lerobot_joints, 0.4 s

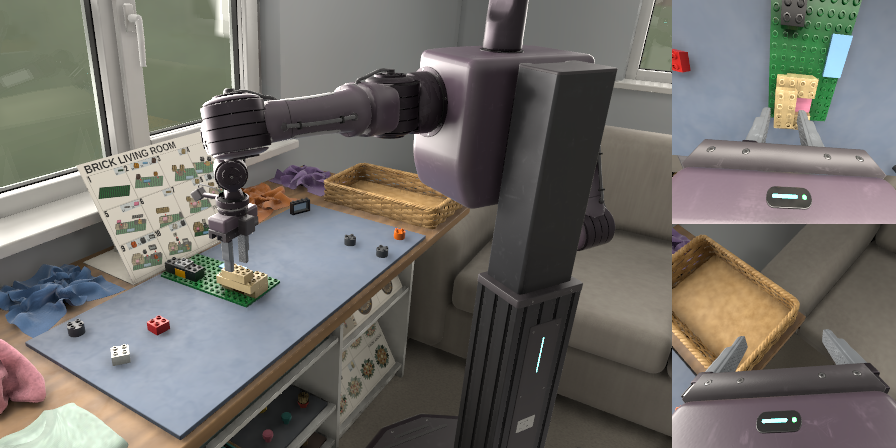R joints -22 4 10 135 -1 -72 11, 450 -314 157, 65 -18 -74, -26 -96 1, 110. L joints 86 102 -104 117 -73 -7 -43, 289 458 97, -1 -1 -100, 56 -83 1, 39. Torso joints 729. Base. Camera -782 768 683, 81 -42 -41, -45 -89 3
{"right_j1.pos": -21.6, "right_j2.pos": 4.2, "right_j3.pos": 9.9, "right_j4.pos": 135.0, "right_j5.pos": -0.9, "right_j6.pos": -72.4, "right_j7.pos": 11.3, "right_grip.pos": 100, "left_j1.pos": 85.6, "left_j2.pos": 102.4, "left_j3.pos": -104.4, "left_j4.pos": 116.8, "left_j5.pos": -73.0, "left_j6.pos": -6.7, "left_j7.pos": -42.9, "left_grip.pos": 35, "t1.pos": 728.8, "forward.pos": 0.0, "left.pos": 0.0, "turn_left.pos": 0.0}

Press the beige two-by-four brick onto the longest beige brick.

{"right_j1.pos": -21.6, "right_j2.pos": 4.2, "right_j3.pos": 9.9, "right_j4.pos": 134.9, "right_j5.pos": -1.0, "right_j6.pos": -72.4, "right_j7.pos": 11.3, "right_grip.pos": 100, "left_j1.pos": 85.6, "left_j2.pos": 102.3, "left_j3.pos": -104.4, "left_j4.pos": 116.7, "left_j5.pos": -73.0, "left_j6.pos": -6.7, "left_j7.pos": -42.9, "left_grip.pos": 11, "t1.pos": 728.8, "forward.pos": -0.1, "left.pos": 0.0, "turn_left.pos": 0.0}
